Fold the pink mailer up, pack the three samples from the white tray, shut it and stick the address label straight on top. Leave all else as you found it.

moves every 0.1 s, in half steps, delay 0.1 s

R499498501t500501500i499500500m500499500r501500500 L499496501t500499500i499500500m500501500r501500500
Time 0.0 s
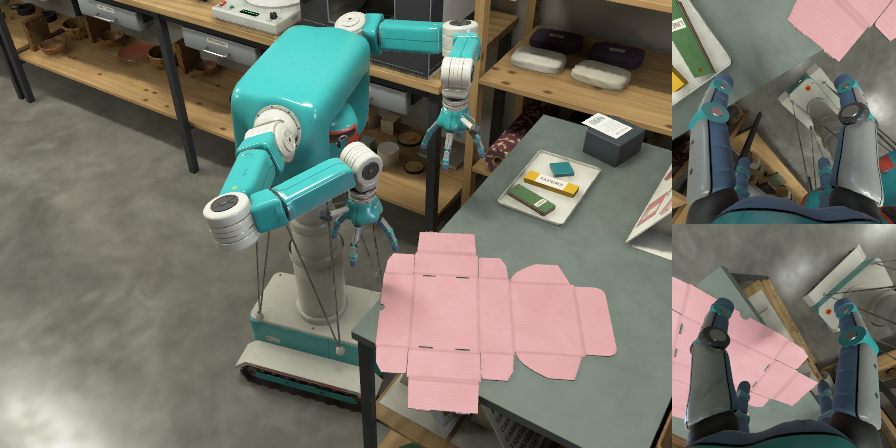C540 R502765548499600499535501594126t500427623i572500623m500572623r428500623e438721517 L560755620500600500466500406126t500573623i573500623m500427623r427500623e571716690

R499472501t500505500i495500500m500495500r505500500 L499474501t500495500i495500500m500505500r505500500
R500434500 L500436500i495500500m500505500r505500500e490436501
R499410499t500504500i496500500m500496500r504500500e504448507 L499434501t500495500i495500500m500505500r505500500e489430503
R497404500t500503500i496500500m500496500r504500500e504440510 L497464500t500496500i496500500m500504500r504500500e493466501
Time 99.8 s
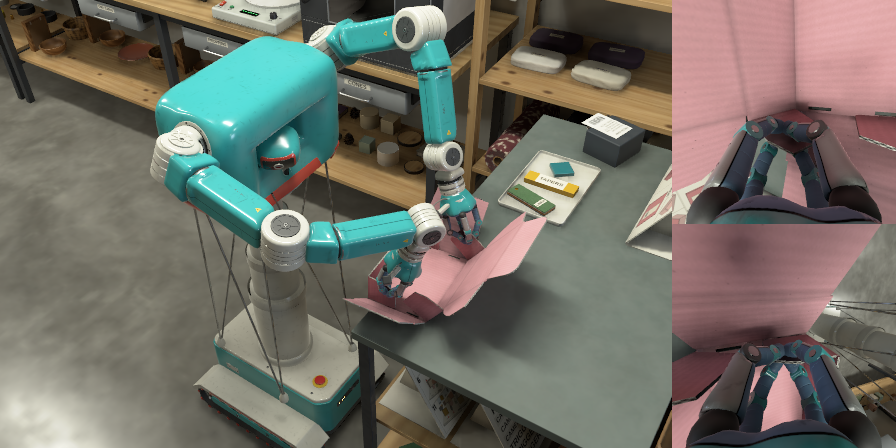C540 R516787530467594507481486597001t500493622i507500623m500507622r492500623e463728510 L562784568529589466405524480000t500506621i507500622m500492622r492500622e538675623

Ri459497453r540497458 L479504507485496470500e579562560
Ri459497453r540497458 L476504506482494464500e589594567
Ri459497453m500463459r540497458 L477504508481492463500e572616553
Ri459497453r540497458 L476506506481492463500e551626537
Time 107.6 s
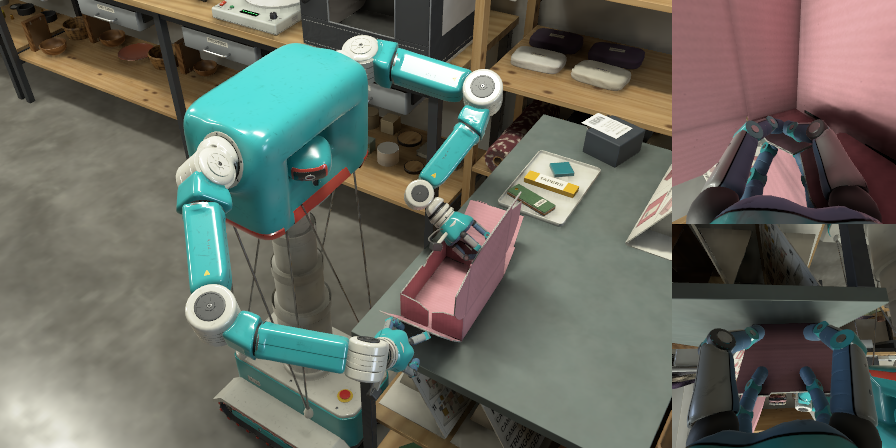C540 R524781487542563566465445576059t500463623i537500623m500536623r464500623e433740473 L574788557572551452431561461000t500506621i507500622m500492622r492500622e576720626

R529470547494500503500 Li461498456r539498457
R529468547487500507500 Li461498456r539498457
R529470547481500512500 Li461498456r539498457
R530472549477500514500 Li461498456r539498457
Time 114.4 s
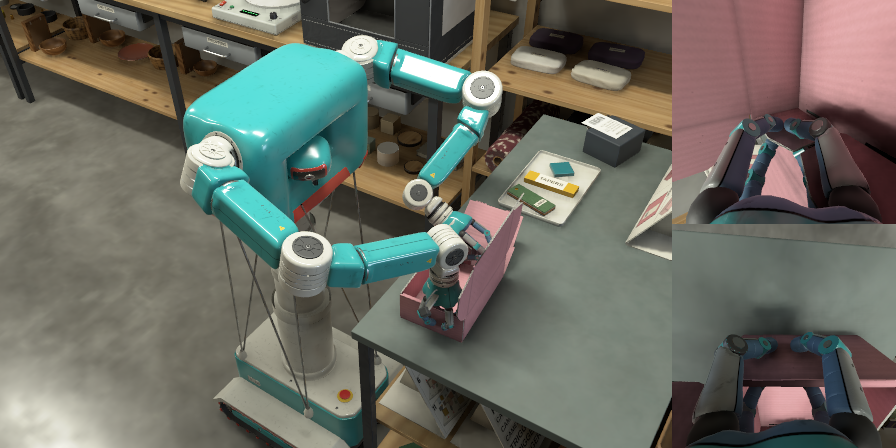C540 R543791510502600501477500597031t500481621i519500620m500526621r474500620e475725488 L574787557572549452432561460009t500510622i511500623m500488623r488500623e577722627

Lt500511501i511500501m500489501r490500501
Lm500494501
hold
L500492500e501506504
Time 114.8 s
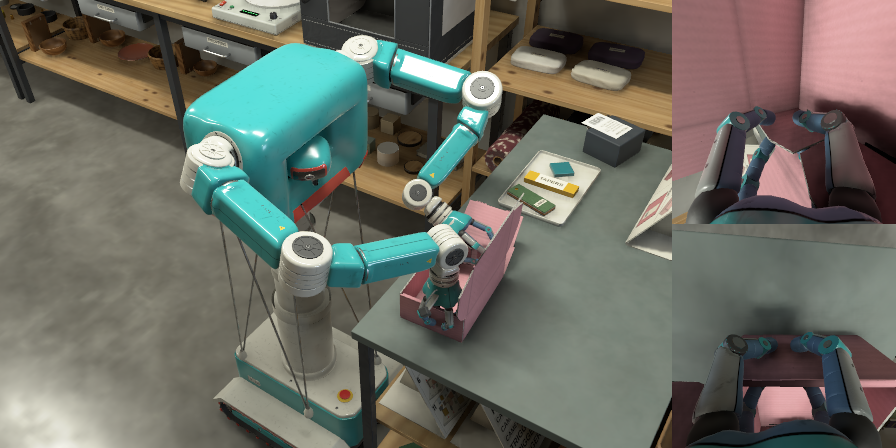C540 R543791510502600501477500597031t500481621i519500620m500526621r474500620e475725488 L573787557573549452432561460031t500522623i522500623m500478623r478500623e577722627

L499466501e508506520
L497444503e511508531
L496436504e511506531
L497450503e506510524
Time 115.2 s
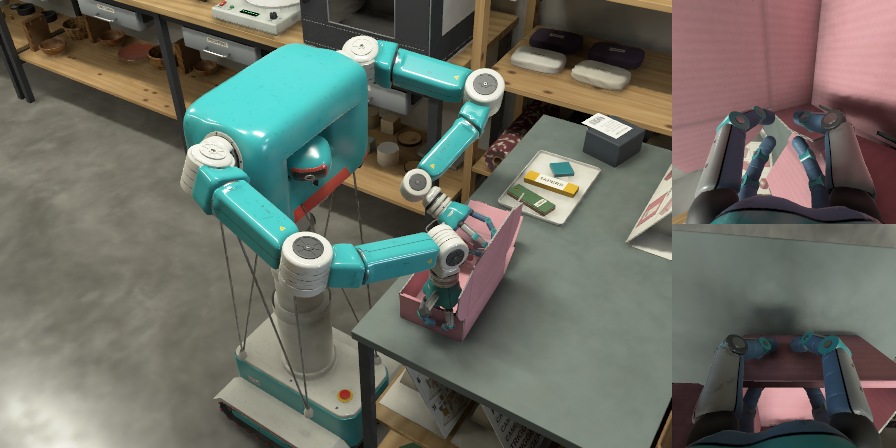C540 R543791510502600501477500597032t500481621i519500620m500527621r474500621e475725488 L572777558573548452432562460032t500523623i522500623m500478623r477500623e579723632

L500476500
hold
hold
hold
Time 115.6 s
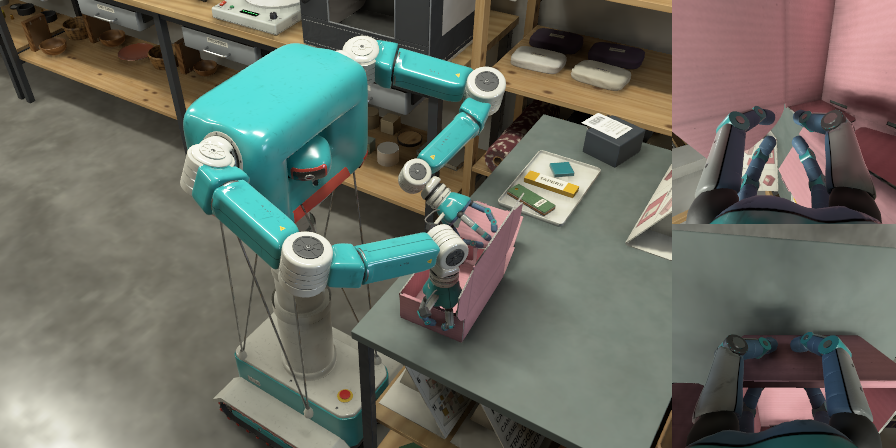C540 R543791510502600501477500597032t500481621i519500620m500527621r474500621e475725488 L572774558573548452433562460032t500523623i522500623m500478623r477500623e579724634

hold
L502500496
L503502494
hold
hold
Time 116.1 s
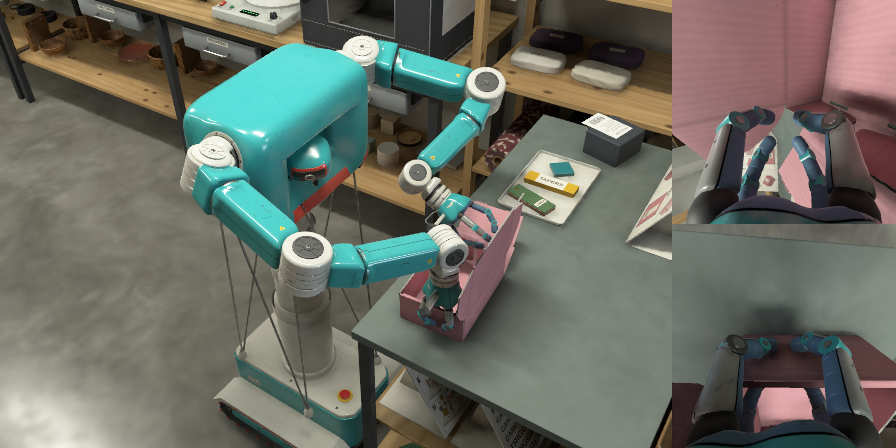C540 R543791510502600501477500597032t500481621i519500620m500527621r474500621e475725488 L573774558573548452433562460032t500523623i522500623m500478623r477500623e579724633

L493496496524512494500t500499500i498500500m500502500r502500500e499504499
L485492493546526487500t500495500i495500500m500505500r505500500e498482486
L482492492551532484500i495500500m500505500
L482492492551534484500t500495500i494500500m500505500r505500500
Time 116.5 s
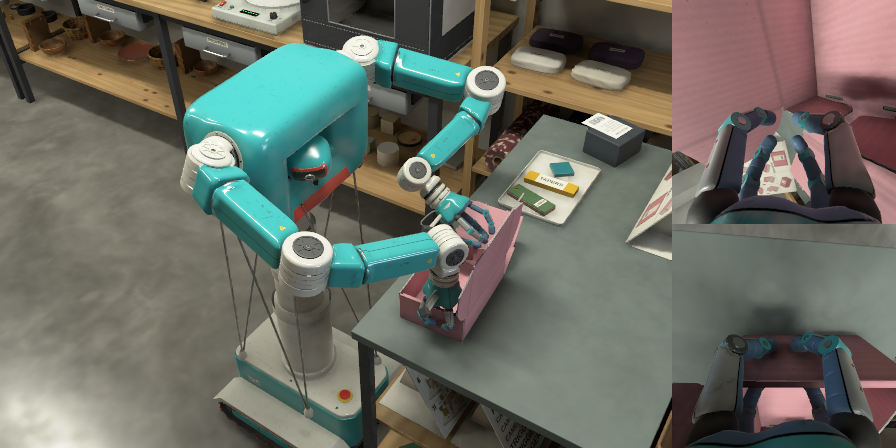C540 R543791510502600501477500597032t500481621i519500620m500527621r474500621e475725488 L570773557570553453433573483027t500520623i520500623m500480623r480500623e579723632

L482492492553534486500t500495500i494500500m500505500r506500500
L482492492553536486500t500495500i494500500m500505500r505500500e492448474
L482492492550538486500t500495500i494500500m500506500r506500500e491448476
L482490492548540487500t500495500i494500500m500506500r506500500e488448476
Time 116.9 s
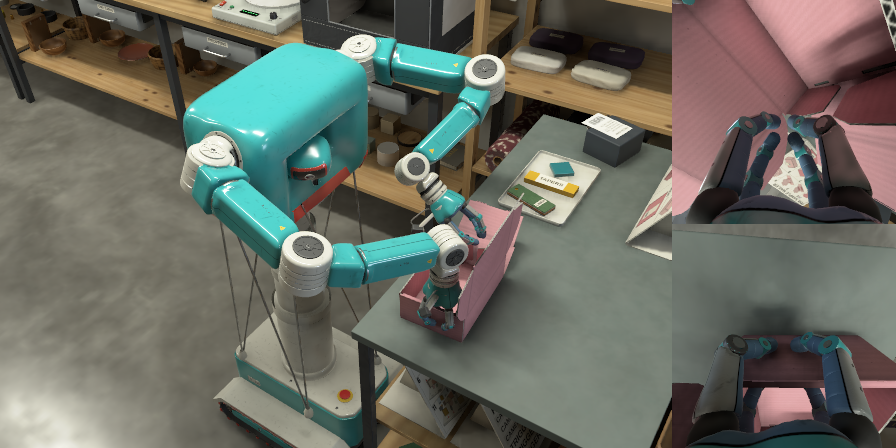C540 R543791510502600501477500597032t500481621i519500620m500527621r474500621e475724488 L565772556564564458446577535014t500513623i513500624m500486624r486500624e577709625

Re503514503 L482492492547540488500t500495500i494500500m500506500r506500500e488450478
Re503504503 L482492492547542488500t500495500i494500499m500506499r506500499
L482492492547544488500t500495500i493500499m500506499r506500499
L483490494546544490500t500495500m500506499r506500499
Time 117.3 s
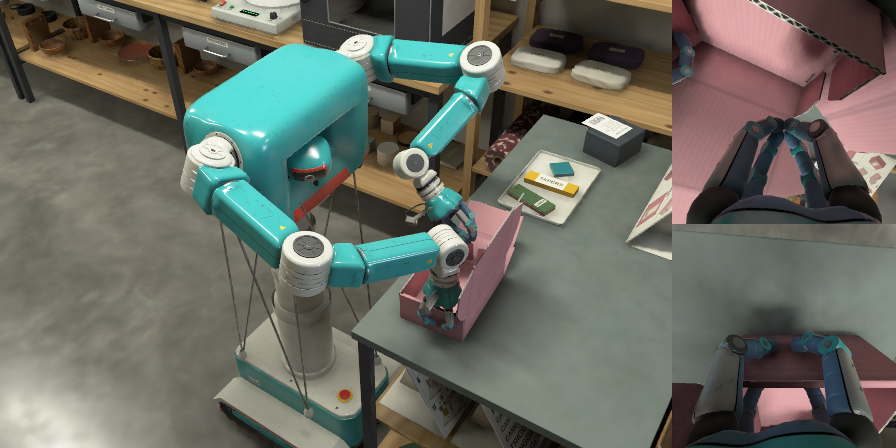C540 R543791510502600501477500597032t500481621i519500620m500527621r474500621e475724488 L561770555558572462470562573003t500508624i508500624m500492624r492500624e574699621

L483490494544544491500t500498499i496500498m500503499r503500499
L482492492541546491500t500494497i491500495m500508496r508500496
L482492492541548491500m500509496r509500496
L482492492541550494500i491500496m500508496r508500496
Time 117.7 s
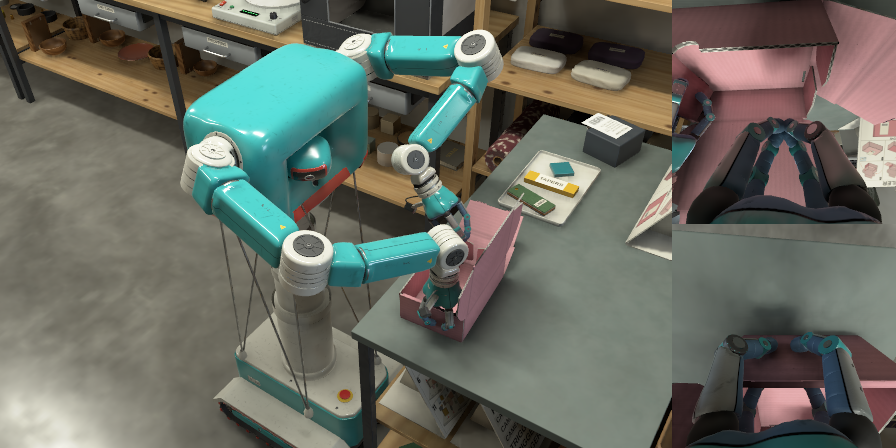C540 R543791510502600501477500597032t500481621i519500620m500527621r474500621e475724488 L557769554552579467499540592001t500507624i507500624m500493624r493500624e571693619

L482492492540552495500e482464490
L482492492538552494500
L482492492536552494500
L480492491535552497500
